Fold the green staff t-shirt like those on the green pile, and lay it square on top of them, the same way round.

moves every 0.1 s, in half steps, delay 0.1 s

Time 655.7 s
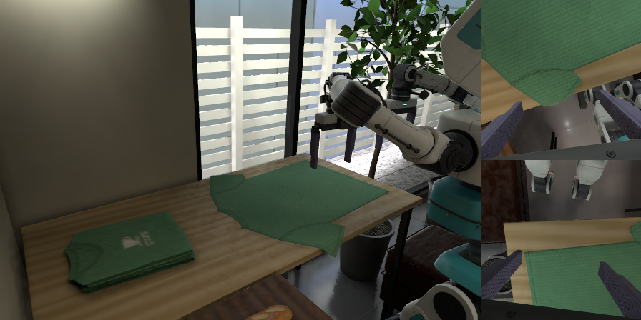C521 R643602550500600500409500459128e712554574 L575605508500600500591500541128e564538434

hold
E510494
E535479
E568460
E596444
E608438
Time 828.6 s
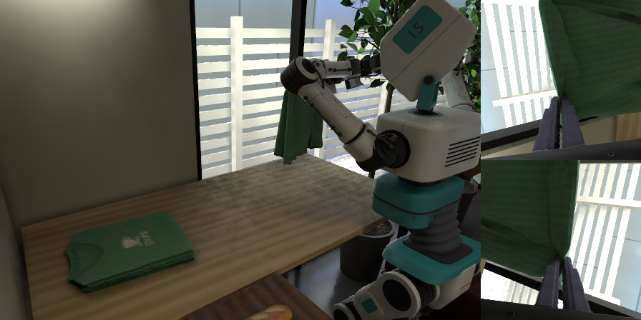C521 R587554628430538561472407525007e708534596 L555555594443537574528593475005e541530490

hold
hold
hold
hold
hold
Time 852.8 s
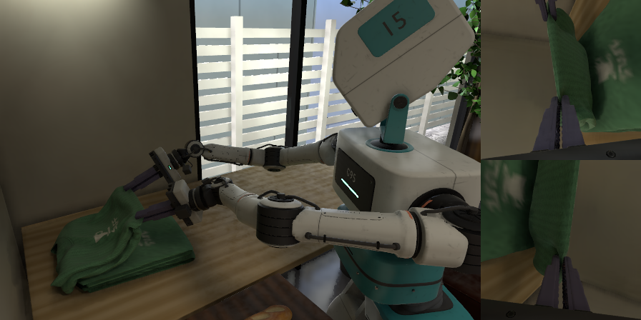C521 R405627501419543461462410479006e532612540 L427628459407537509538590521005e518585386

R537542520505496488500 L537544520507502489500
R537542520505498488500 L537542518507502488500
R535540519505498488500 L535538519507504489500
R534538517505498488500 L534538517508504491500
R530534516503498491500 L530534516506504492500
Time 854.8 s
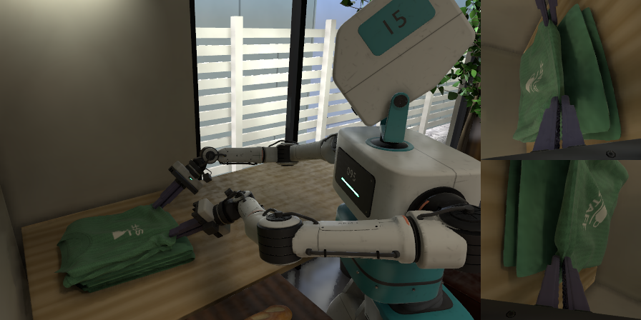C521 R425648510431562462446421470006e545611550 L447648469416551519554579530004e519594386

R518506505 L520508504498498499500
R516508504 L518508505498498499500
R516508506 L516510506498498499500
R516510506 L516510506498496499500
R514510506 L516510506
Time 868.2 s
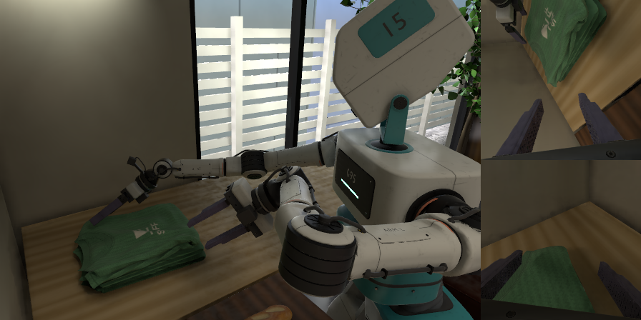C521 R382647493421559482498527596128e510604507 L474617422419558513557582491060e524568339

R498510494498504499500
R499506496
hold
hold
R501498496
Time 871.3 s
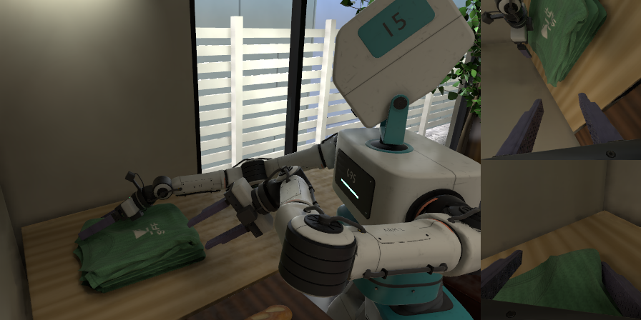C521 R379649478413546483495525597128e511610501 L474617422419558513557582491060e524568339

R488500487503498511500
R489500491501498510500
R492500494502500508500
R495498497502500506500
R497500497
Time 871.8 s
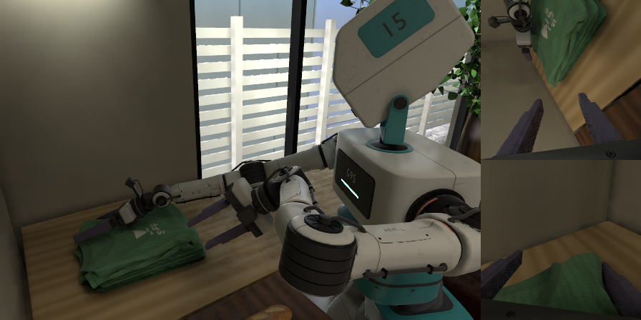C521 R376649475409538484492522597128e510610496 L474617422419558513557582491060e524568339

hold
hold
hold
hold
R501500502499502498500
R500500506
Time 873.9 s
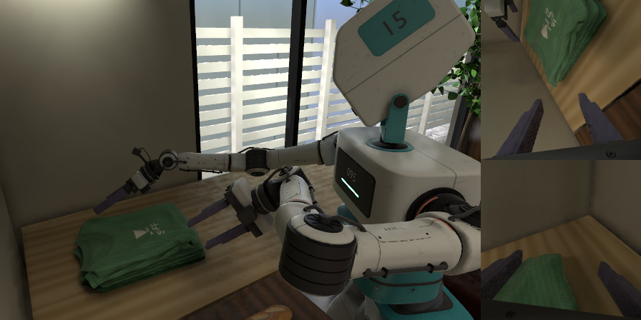C521 R385636497419554479490522597128e514606518 L474617422419558513557582491060e524567339

R535470525505488494500 L500500500
R537470526504488493500
R539468526504490493500
R542466527505490494500
R544468527505488494500
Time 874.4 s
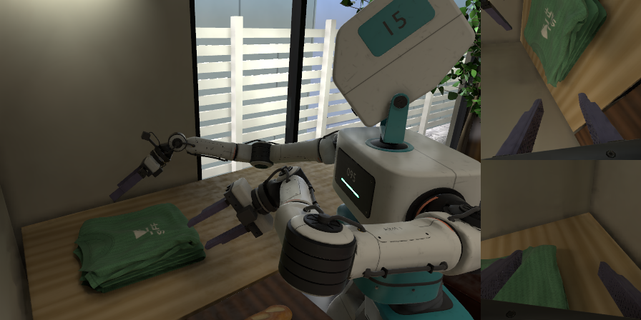C521 R395628504424560474481518597128e519603529 L474617422419558513557582491060e524567339

R545468526505488494500
R545468524505488494500
R542472521505490494500
R537474518503492495500
R532478515503494497500
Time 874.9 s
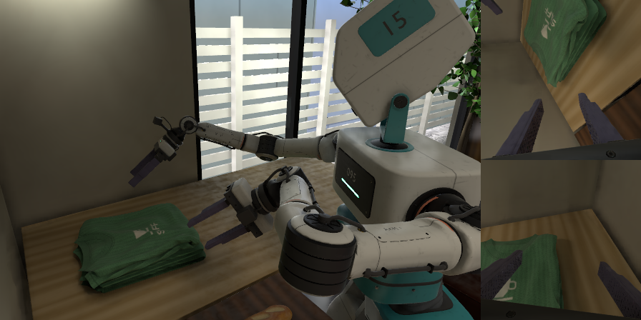C521 R407619511430565470472514595128e525600539 L474617422419558513557582491060e524567339

R527482515503494497500
R522488510501494498500
R516490506
R509496502499498498500
hold
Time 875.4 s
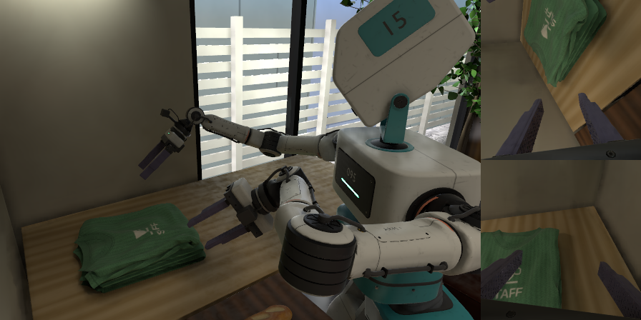C521 R414614514433566468468513594128e529598543 L474617422419558513557582491060e524567339

hold
R500500500
L498500501500500500497
L491504497
L481510493500498500500
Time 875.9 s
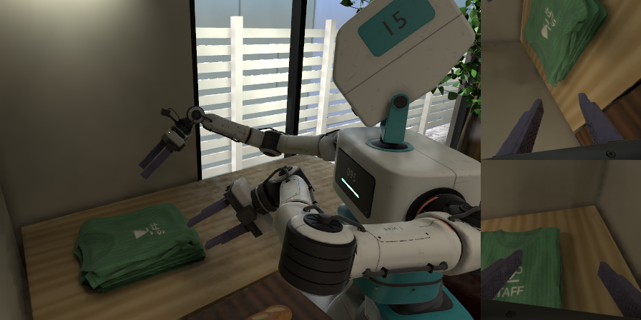C521 R415614514433567467467513594128e529597543 L474617422419558513557582491060e524567339

L467518489
L459522487500496500500
L449526484500496500482e499510498
L443528484500496500473
L441530484500494500500
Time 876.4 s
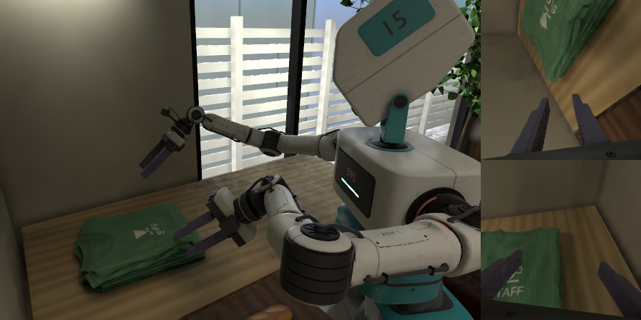C521 R415614514433567467467513594128e529597543 L463623419419558510557582493030e524570338

L441532484500494500493
L442530486500494500500
L444530488500494500494
L445530490501496502500
L445532491501496502496
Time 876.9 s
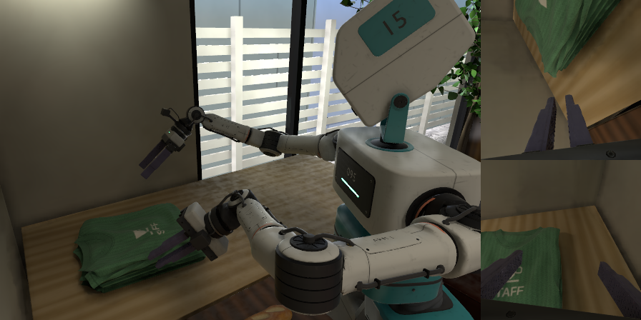C521 R415614514433567467467513594128e529597543 L446631415419558505558581496017e522576340

L447532491500494500500e490516524
L449532490500494500497e492514521
L448530495501496502500
L448532495500496500500
L451532498500496500500
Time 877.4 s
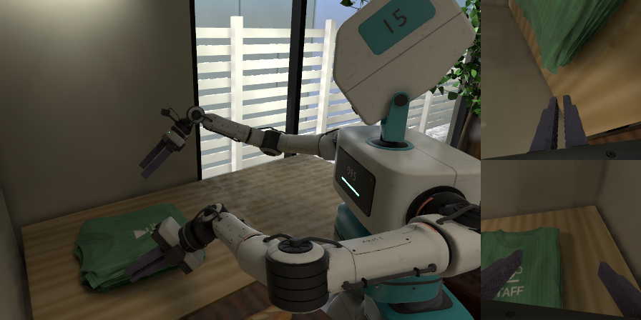C521 R415614514433567467467513594128e529597543 L431640413418558502558582499009e520582346

L452532500
L450532500501498502500
L451532502501496502503
L456532505500496500503
L460528506500498500503
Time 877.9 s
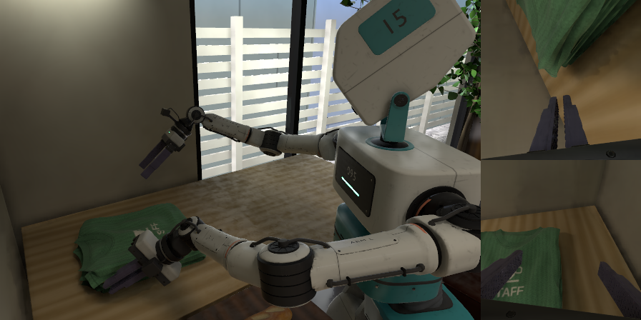C521 R415614514433567467467513594128e529597543 L418649413418558499558582501009e518589356

L464524507500498500503
L470520505501498502503
L478516504501498502495
L487512504
L492506502
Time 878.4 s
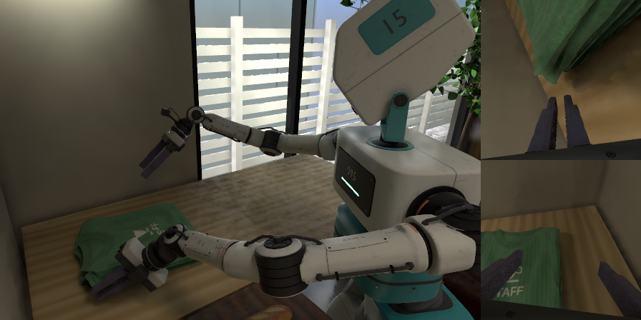C521 R415614514433567467467513594128e529597543 L409655414418557497557582502012e518595367

L498500501
hold
hold
hold
hold
L495500506
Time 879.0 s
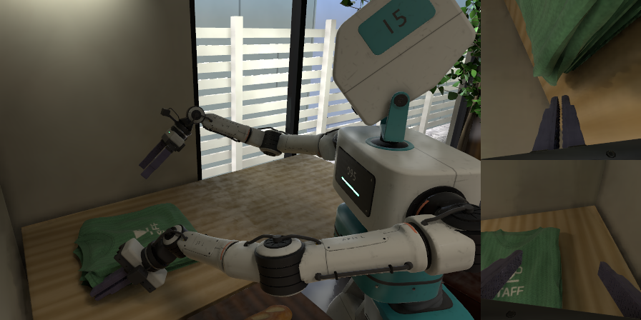C521 R415614514433567467467513594128e529597543 L409656414418557497557582502005e518595368

L489500514
L489500518
L491500517
L493500517
L493500517
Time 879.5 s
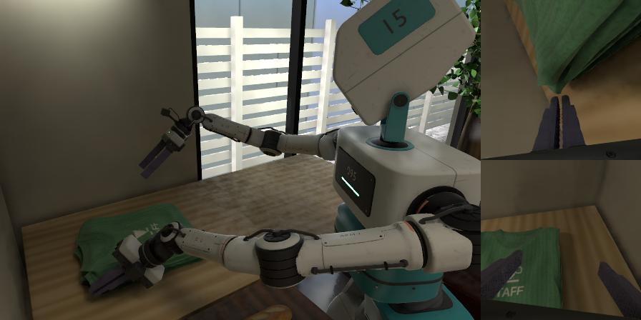C521 R415614514433567467467513594128e529597543 L406656418418557497557582502005e518596374

L491500517
L491502517500500500497
L492500515
L494500514
L495502512500502500509
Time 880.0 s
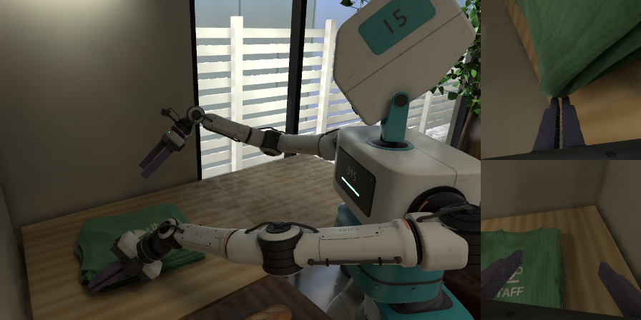C521 R415614514433567467467513594128e529597543 L404655422418557497557582502005e520598383

L497502509
hold
hold
hold
hold
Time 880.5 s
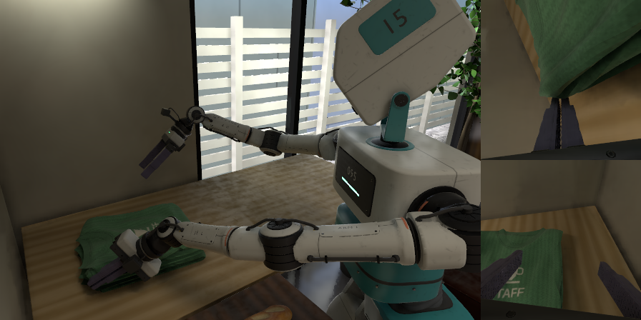C521 R415614514433567467467513594128e529597543 L403655423418557497557582502003e520598387

hold
hold
hold
hold
hold
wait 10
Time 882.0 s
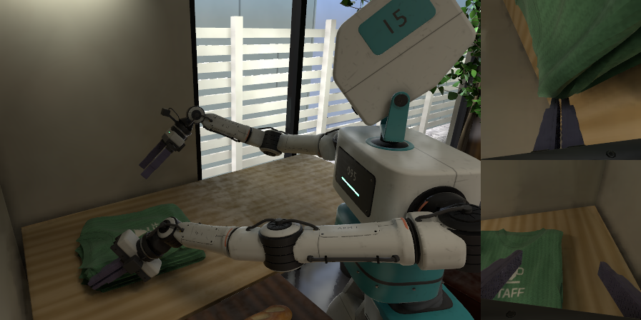C521 R415614514433567467467513594128e529597543 L403656424418557497557582502004e520598387

hold
L501502498
L505502494
L507498489
L509492483502498499500
L515488479e487478450
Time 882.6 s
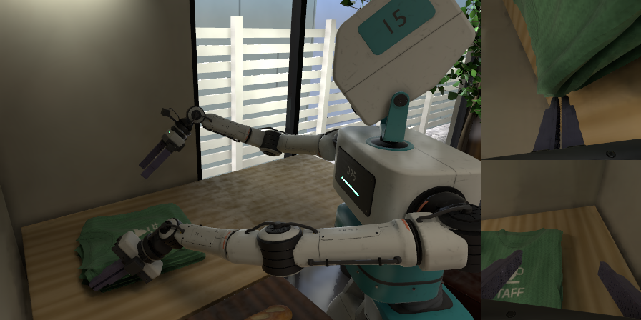C521 R415614514433567467467513594128e529597543 L405656422418558497557582502004e520598383

L518484478e488474445
L522482477
L525478478499500498508
L532474480
L538470482500500500517
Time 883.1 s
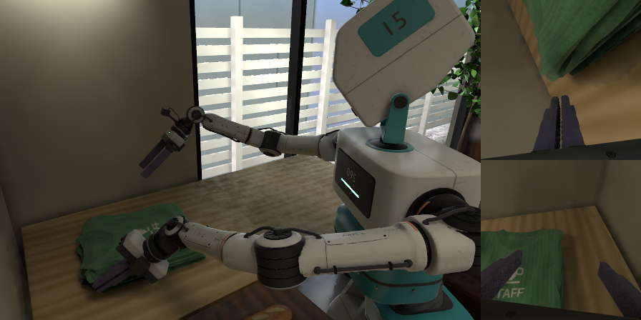C521 R415614514433567467467513594128e529597543 L411650416418558497558582503008e517592368

L544464480
L547462484500500500511
L550460487
L553460488499500498511
L553462488
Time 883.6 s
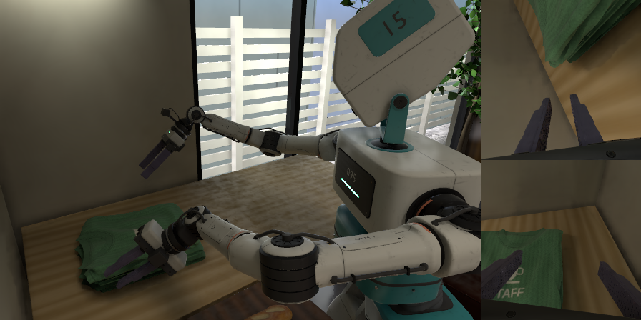C521 R415614514433567467467513594128e529598543 L424640412418557497557582503042e518584353

L552462493499502498510e510466466
L551464497499506496500
L554466498499508496512
L555468502499508496500
L557466504501508496512
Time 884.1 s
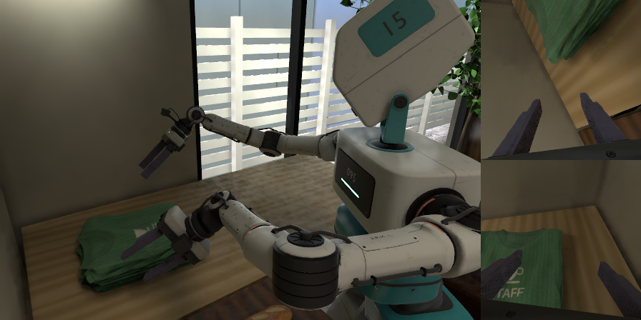C521 R415614514433567467467513594128e529598543 L439630410419559501559581500065e522576342

L560466505500510494500
L560466505498510494512
L559468507499508496500e515470479
L558470512499508496510e512470486
L553472511499508496500e511476488
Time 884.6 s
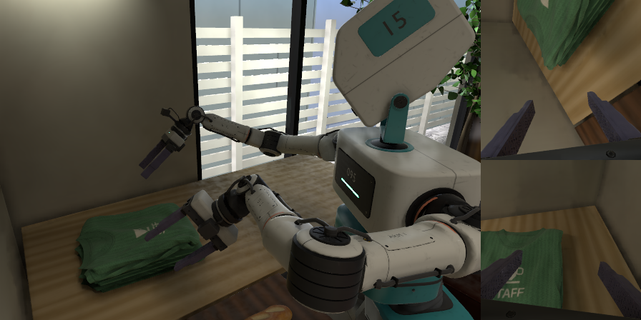C521 R415614514433567467467513594128e529597543 L456621412422562508562579494098e526569334

L549476510501506496507e510480491
L540480509501504496500
L534484509499504496504
L527488506499504498500
L520490504
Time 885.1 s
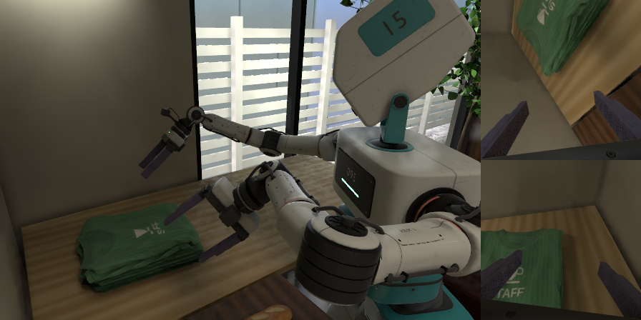C521 R415614514433567467467513594128e529597543 L468615414424564512564577491110e528564332

hold
hold
hold
L501500502
hold
L500500500
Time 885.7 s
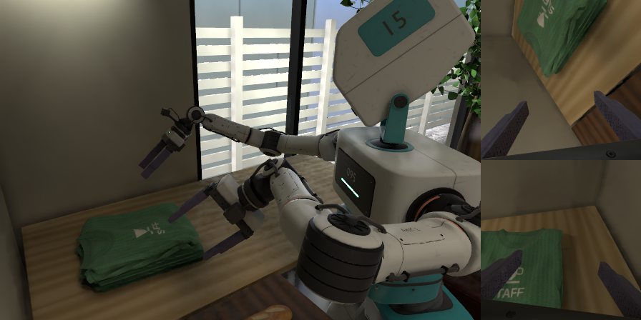C521 R415614514433567467467513594128e529597543 L470614415424564512564577490110e529563332

hold
hold
hold
hold
hold
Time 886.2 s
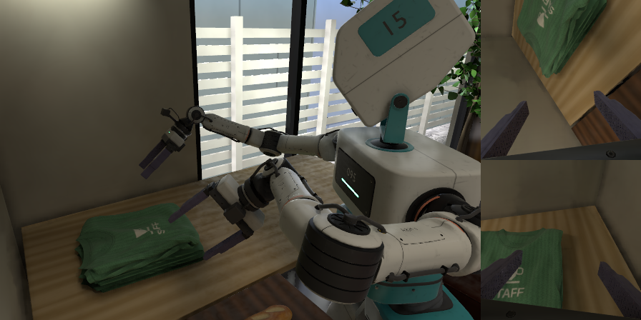C521 R415614514433567467467513594128e529597543 L470614415424564512564577490110e529563332

hold
hold
hold
hold
hold
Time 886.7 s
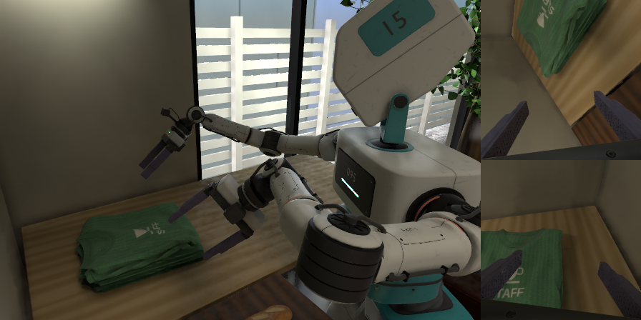C521 R415614514433567467467513594128e529597543 L470614415424564512564577490110e529563332

done
